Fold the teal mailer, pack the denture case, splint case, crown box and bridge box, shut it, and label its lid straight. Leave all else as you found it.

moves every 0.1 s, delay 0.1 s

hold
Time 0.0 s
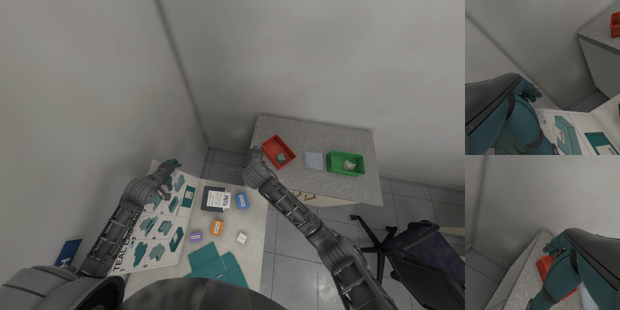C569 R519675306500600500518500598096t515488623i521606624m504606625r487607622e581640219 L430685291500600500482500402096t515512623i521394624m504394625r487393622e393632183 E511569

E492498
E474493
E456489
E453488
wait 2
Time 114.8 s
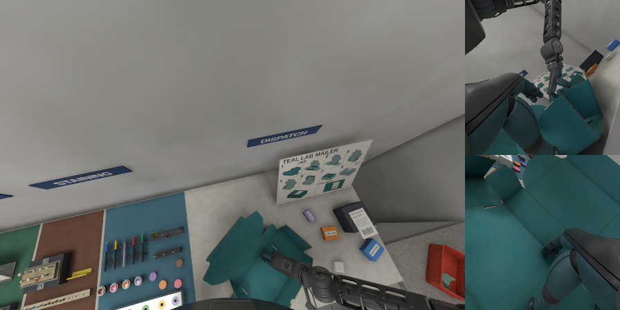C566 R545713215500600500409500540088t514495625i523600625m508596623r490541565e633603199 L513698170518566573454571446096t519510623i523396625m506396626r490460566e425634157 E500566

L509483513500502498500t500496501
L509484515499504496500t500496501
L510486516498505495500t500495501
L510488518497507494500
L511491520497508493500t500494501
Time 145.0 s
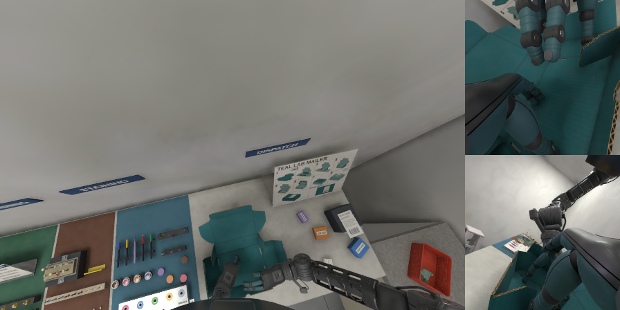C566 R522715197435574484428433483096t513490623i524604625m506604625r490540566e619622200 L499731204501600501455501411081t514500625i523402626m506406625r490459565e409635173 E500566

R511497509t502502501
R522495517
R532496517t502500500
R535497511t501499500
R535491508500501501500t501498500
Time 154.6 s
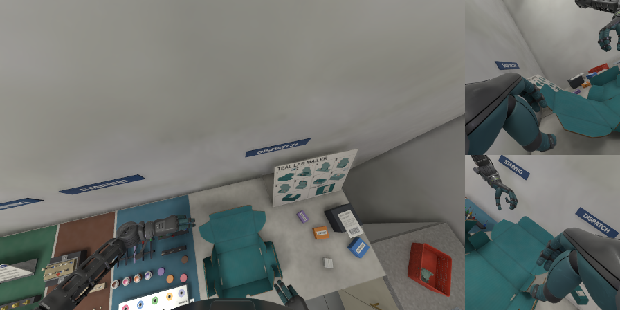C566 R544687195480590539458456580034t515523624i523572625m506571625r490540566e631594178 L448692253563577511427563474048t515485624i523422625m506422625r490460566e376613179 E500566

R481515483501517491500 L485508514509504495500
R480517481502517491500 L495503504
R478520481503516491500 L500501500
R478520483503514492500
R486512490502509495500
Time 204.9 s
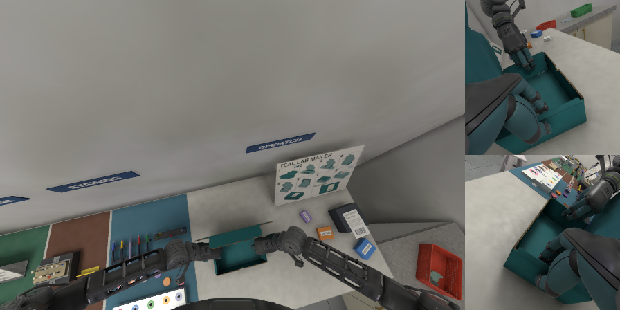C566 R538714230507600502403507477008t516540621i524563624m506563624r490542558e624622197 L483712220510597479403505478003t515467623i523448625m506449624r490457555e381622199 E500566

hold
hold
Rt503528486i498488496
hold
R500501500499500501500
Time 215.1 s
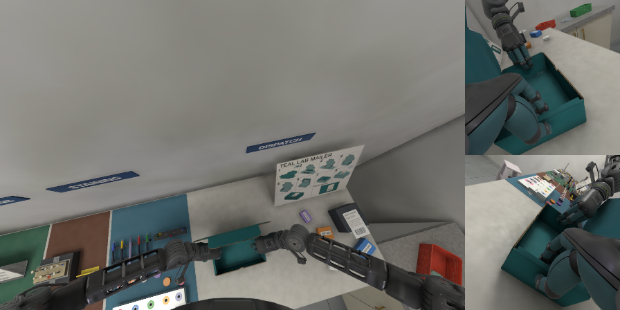C566 R537713231496600500403496476005t516540620i522560623m506560621r490541562e628618206 L482712220510597479403505478003t515467623i523448625m506449624r490457555e381622199 E500566

R499501499501500493500t502520492i498486496m500488496r500501497
R498500499501500495500t502523490i498485495m500487495
R499501500t503525489i498485495m499487495r500501498
R500501500t503526487m499487494r500501498
Rt503527487i499485494m499487494
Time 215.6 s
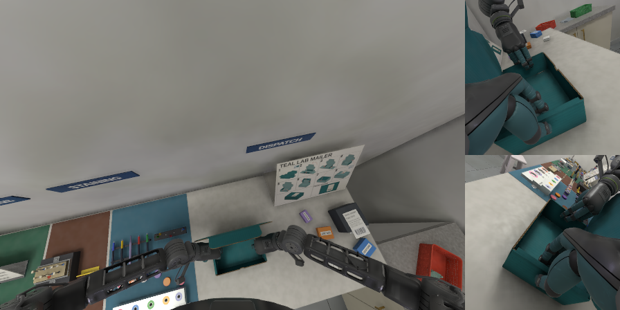C566 R537713231505600502403505476003t515540622i522558624m506558623r490542558e627619205 L483712220510597479403505478004t515467623i523448625m506449624r490457555e381622199 E500566

hold
hold
hold
R501506499499499504500
R502511500498500507500
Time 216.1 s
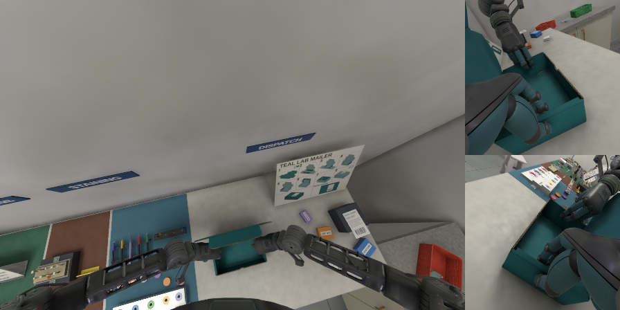C566 R537713231505600501403505476003t516539622i524557624m505557623r490542556e627619205 L483712220510597479403505478004t515467623i523448625m506449624r490457555e381622199 E500566

R502514500498500506500
R502517500499500504500t504529485i497487495r499501500
R502517500
hold
hold
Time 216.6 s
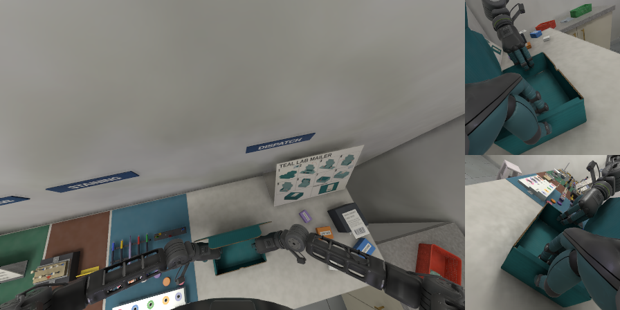C566 R537714231496600499403496476002t516539622i524557623m505556622r489543556e628618206 L483712220510597479403505478004t515467623i523448625m506449624r490457555e381622199 E500566

Rt503527488i497489496m500490497
Rt502519492i498493497m500493498
Rt501515495i498495499m500495500
R501515499t501511497i499496499m500497500
R501513499t500509497i499497499m500497499
R501511499t500507498i500498499m500498499
R501511499t500505499i500499500m500499500
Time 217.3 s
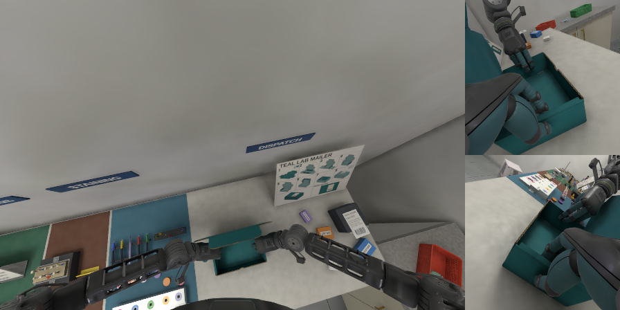C566 R537716231496600500403496476004t516538623i523558624m506557623r489544555e627619206 L483712220510597479403505478003t515467623i523448625m506449624r490457555e381622199 E500566

R502511499
Rt500508498
Rt500507498
Rt500506498i500501500m500501500
Rt500504499
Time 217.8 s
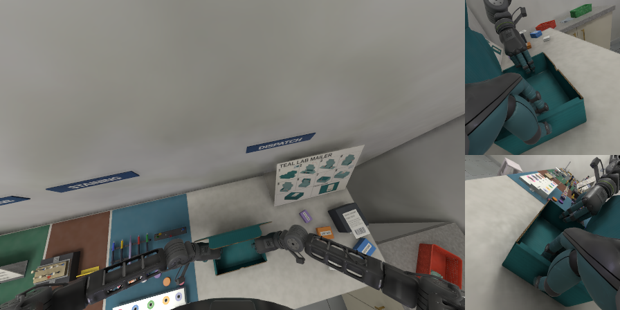C566 R537717231496600501403496476006t516536623i523558624m506557624r489543555e627619206 L483712220510597479403505478003t515467623i523448625m506449624r490457555e381622199 E500566

Rt500503499i500501500
Rt500507498i500499500m500499500r501499503
Rt501518494i499493498m500494498r501499504
Rt503530486i498487495m500488494
Rt504532483i498487494m499487493r500499502
Rt504533483i497486494m499487493r500500502
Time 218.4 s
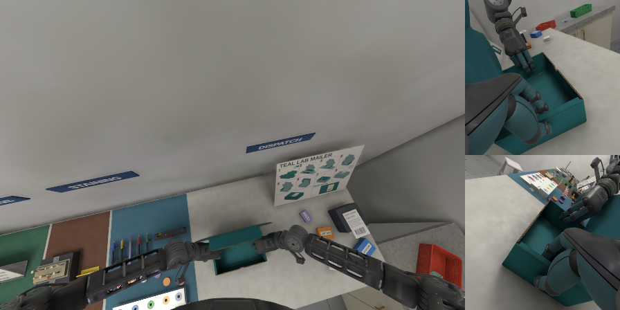C566 R537717231496600502403496476004t516538623i523557624m507556623r490543555e627619206 L483712220510597479403505478003t515467623i523448625m506449624r490457555e381622199 E500566

Rr500500501
hold
R502511499
R502513499i499486494
R503514499
R503516499
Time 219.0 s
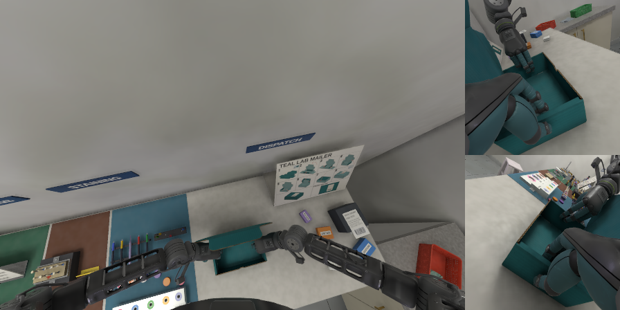C566 R537717231496600502403497475003t516537623i522556624m506555623r490543554e627619206 L483712220510597479403505478003t515467623i523448625m506449624r490457555e381622199 E500566

hold
hold
R503514499t502526489i498490496m499491496
R503512499t501509497i499497499m500497499r500500501
R503510499t500499500i500501500m500501500
R503508499
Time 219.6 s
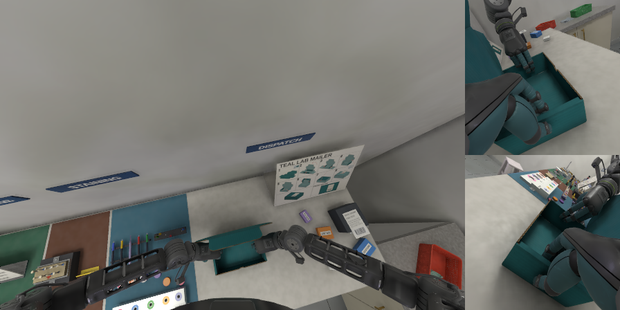C566 R537717231496600502403497475005t516536624i523556624m507556623r490543554e627619206 L483712220510597479403505478003t515467623i523448625m506449624r490457555e381622200 E500566

R504503499t500498500i500503500m500503500
R504497499t500497499i500505500m500505500r500500501
R503491499498500501500t500486500i501516501m500516501r500499502
R501488500498500502500m500515501r500498506 Li498508497
R501491501t499491501i501509501m500510502r500496507
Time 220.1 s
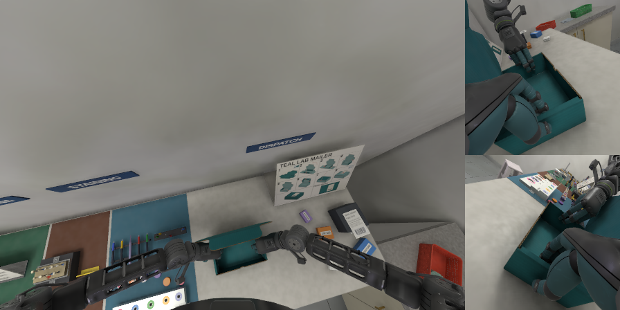C566 R537714227496600500403496475025t516527624i523567625m507567624r490543555e628618203 L483712216510597479403505477003t515467623i523447625m506449624r490457555e381622195 E500566

Rm500502501r500497507
Rr500499506
hold
hold
hold
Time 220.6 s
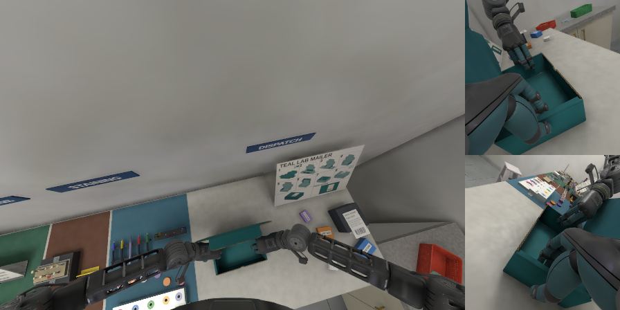C566 R538713231495600499403495476036t515521624i524572625m507572625r490540565e629617207 L483712220510597479403505478003t515467623i523447625m506449624r490457555e381622199 E500566

hold
R499501501
hold
R500501500
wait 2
Lt501481493i499505498m499512493
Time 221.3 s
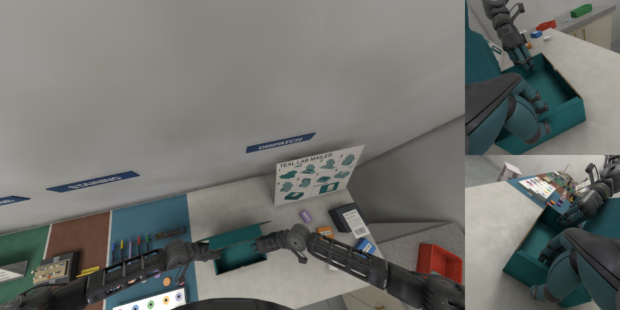C566 R537713231495600499403495476036t515521624i524572625m507572625r490540566e629617207 L483712220510597479403505478003t515467623i523447625m506449624r490457555e381622199 E500566

L500499500t499500500i500501500m500501500e501501495
Lt500502500i500498500m501498500e502501492
L500499500t501504500i500496500m502496500
L500499500t501509500i500487500m501486500r500501503
L500499500t500514500i500482500m501481500r500501505
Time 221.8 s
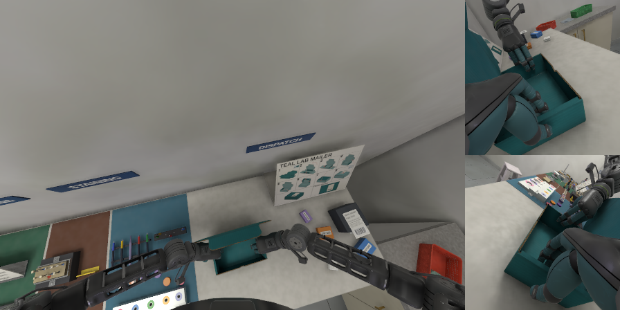C566 R538713231495600499403495476036t515521624i524572625m507572625r490540566e629617207 L483712220510597479403505478009t515470623i523445625m506446624r490457555e381622197 E500566

L500499498t500508501i500486500m501485501r500501505
L501499496t500501501m500493501r500501506
L501499495r500501505
L501500495i501500500r500501505
hold
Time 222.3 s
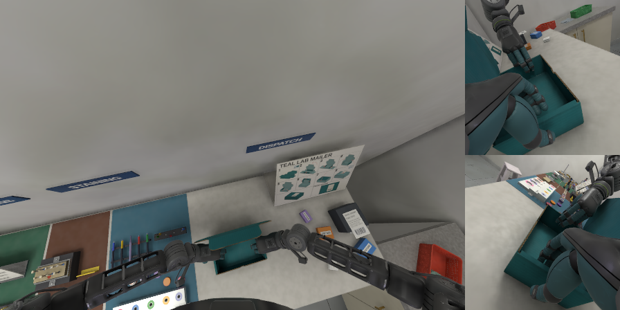C566 R537713231495600499403495476036t515521624i524572625m507572625r490540566e629617207 L483711219510597479403505478035t515479624i523429625m506429625r490459563e381622196 E500566

L500500498
hold
L500500500
L500500501
R500495500e500494501 L500495501e501496498
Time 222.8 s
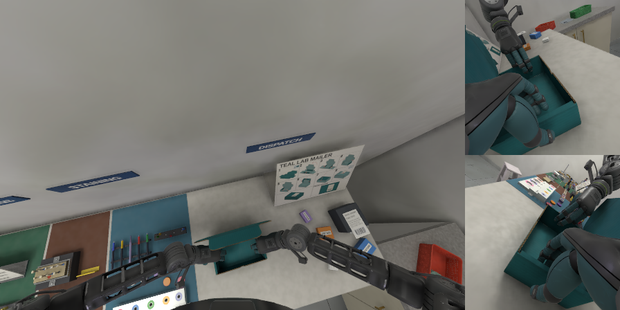C566 R537713231495600499403495476036t515521624i524572625m507572625r490540566e629617207 L483711217510597479403505478034t515478625i524429625m506429625r490460566e381622196 E500566

R500487500e500486501 L500487500e501487498
R500478501e501478501 L501479499e500479499
R500474500e501475500 L500474500e499476499
R500474500e502475500 L500473500e499476499
R500477499e501477500 L500476500e500477500
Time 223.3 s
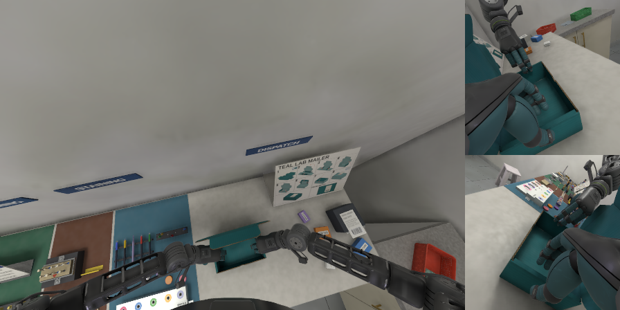C566 R535711232495600499403495476036t515521624i524572625m507572625r490540566e626615208 L480709219510597479403505478034t515478625i524429625m506429625r490460566e378620197 E500566

R500483500e498480500 L500483500e502480501
R500492500 L500492500e502489501
hold
hold
hold
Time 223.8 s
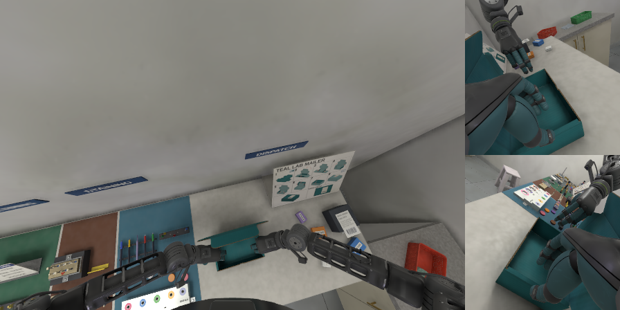C566 R538714230495600499403495476036t515521624i524572625m507572625r490540566e629618206 L484712218510597479402505478034t515478625i524429625m506429625r490460566e382623196 E500566

L500500500
R501499499501501499500t500494500i500506500m500506500 L498500500500501500500
R505496495502506494500t500482500i500518500m500518500 L489496498503507500500
R509493491503511489500t500478500i500522500m500522500 L478492497506514499500
R512492488505513487500 L468491496507517499500
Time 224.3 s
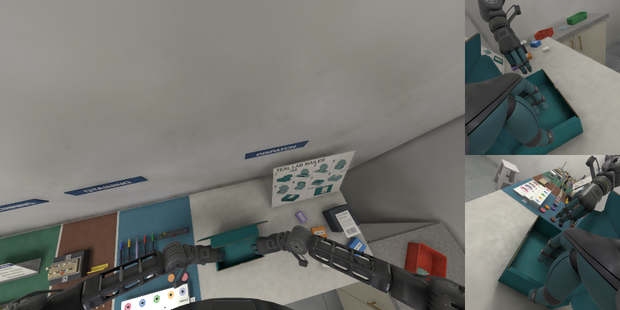C566 R540713229500600501402500481057t515511625i524583626m507583625r490540566e630617205 L481711218509598481401506485034t515478625i524429625m506429625r490460566e380622197 E500566

R514492488506514486500 L463491497506517498500
R517493486507515487500 L459492497504514498500
R519494485508515488500 L455493499502511498500
R522495482509515490500 L453495500499506498500
R523495482510516491500 L452497501498502497500
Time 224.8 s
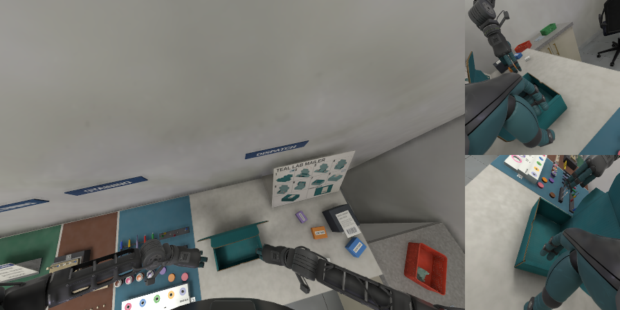C566 R549709222523597508403523508081t515498624i524595625m507595625r490540566e632611192 L461706216508599487401509510034t515478625i524429625m506429625r490460566e369606205 E500566

R525496480511517492500 L451500502498499496500
R526498479511517494500 L451501501500497495500
R529499477512517496500e497475464 L452503502502498494500
R531500476512517497500e499475473 L452505503505499493500
R532500473511517498500e502476483 L453506504508499492500
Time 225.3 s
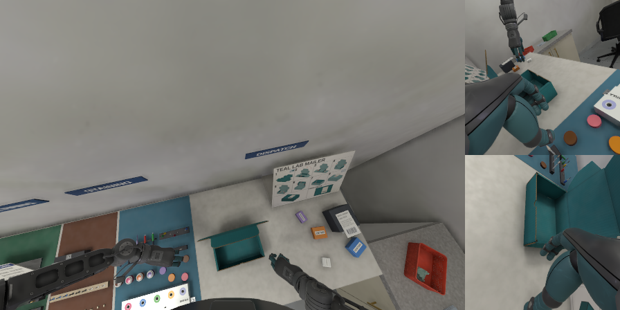C566 R563708212537592517413528540081t515498624i524595625m507595625r490540566e633601174 L436707217516598487402517508034t515478625i524429625m506429625r490460566e363591205 E500566

R533501473511517499500e504480492 L456507504510499492500
R535502471511517500500e506485501 L471505503507500494500
R537502470511518501500e508490509
R540503469510518502500e508495514 L501500502501500499500
R542504468510518502500e506500513
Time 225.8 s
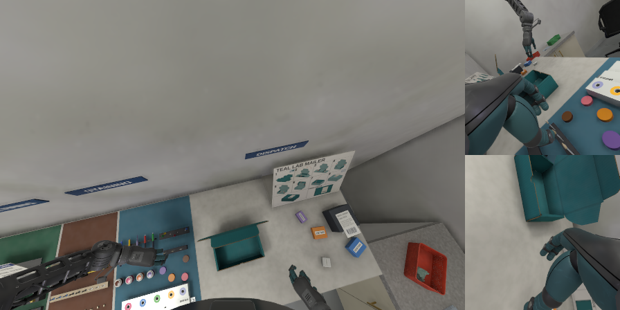C566 R581708197543588521430518569081t515498624i524595625m507595625r490540566e635591171 L422709219526596497404526510034t515478625i524429625m506429625r490460566e362587204 E500566

R544506465508518503500e504503511 L500500500
R545506464507518503500e502506509
R546507464506517502500e500508507
R545508464505516502500e498510504
R545509464504515503500e496508498
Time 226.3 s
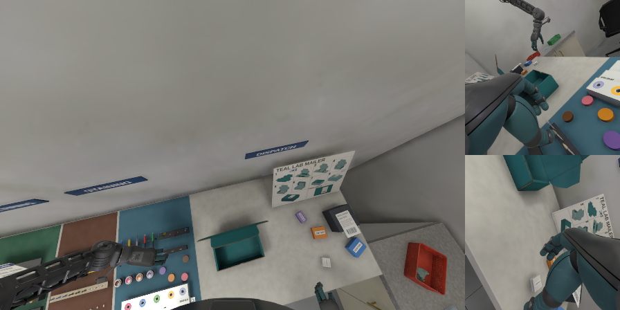C566 R604711179545587520453504588081t515498624i524595625m507595625r490540566e637592177 L422709220526597497404526509034t515478625i524429625m506429625r490460566e362587204 E500566

R542509466503513503500
R527506477501508502500
R510503491
hold
R500500501500501499500
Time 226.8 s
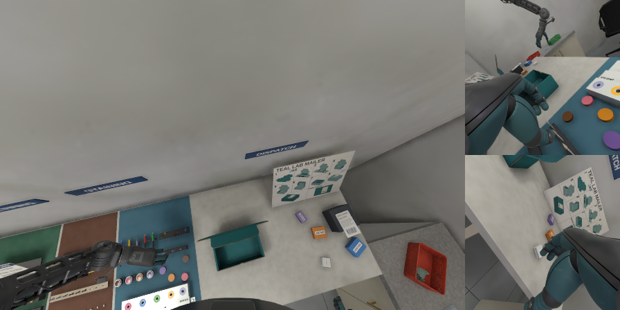C566 R617714168544588516466499594081t515498624i524595625m507595625r490540566e635595175 L422709220526597497404526510034t515478625i524429625m506429625r490460566e362587204 E500566

hold
hold
R499500500 B500499501
B502493507
B505480520
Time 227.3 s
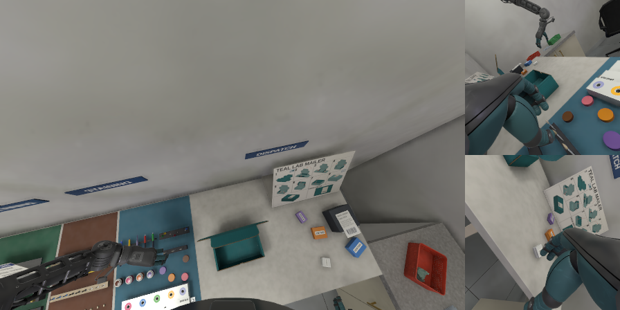C566 R617714168545588516467500594081t515498624i524595625m507595625r490540566e635595175 L422709219526597497404526509034t515478625i524429625m506429625r490460566e362587204 E500566

B508465534
L504501500500500500500 B509452547
B510443556
B509438561
B507437561
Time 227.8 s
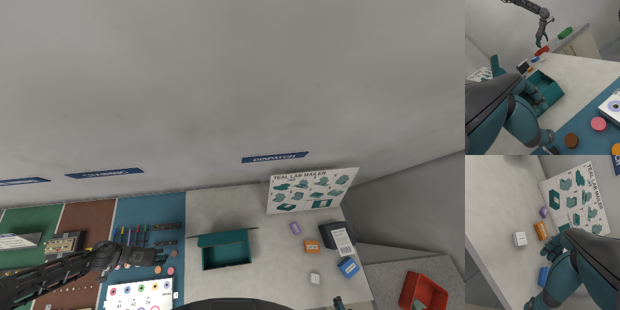C567 R617715169544588517464500593081t515498624i524595625m507595625r490540566e631596173 L420709214526597498404526506034t515478625i524429625m506429625r490460566e358587200 E500566

B503441558
L499500500 B501448551
B499460540
B498474526
B499489511
